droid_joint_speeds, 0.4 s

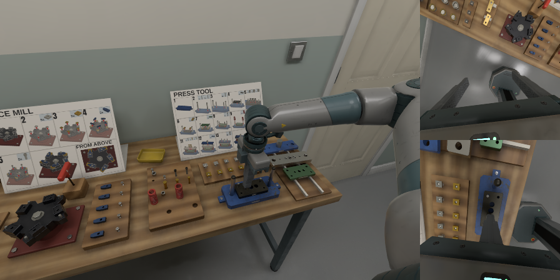R joints 100 61 -112 122 -93 76 -22, 495 -332 881, 0 0 -100, -99 13 0, 0. L joints 110 75 -77 127 -65 112 -98, 391 402 1125, -1 0 -100, 41 -91 0, 128. Torso joints 678. Base. Camera 134 -34 1417, 73 -31 -61, -39 -92 0

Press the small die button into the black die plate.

[-0.07, 0.01, -0.02, -0.02, -0.07, -0.05, 0.00, 1.00, 0.00, -0.01, 0.00, -0.01, 0.00, 0.00, 0.00, 0.00, -0.001, 0.000, 0.000, 0.000]
